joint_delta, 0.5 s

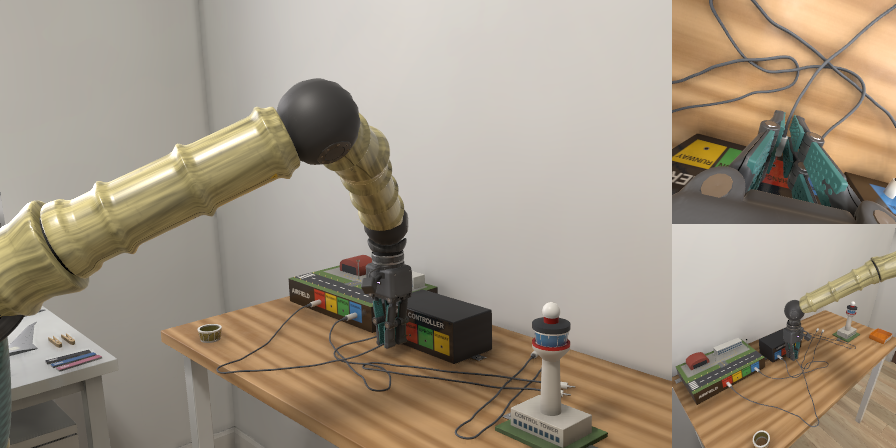R joints 123 40 33 90 -61 -58 42, 818 -359 41, 1 0 -100, 21 98 0, 10. Torso joints 561. Camera -357 -1248 594, 74 64 -21, 65 -76 -5

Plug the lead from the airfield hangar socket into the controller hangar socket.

R489495506478511496484490
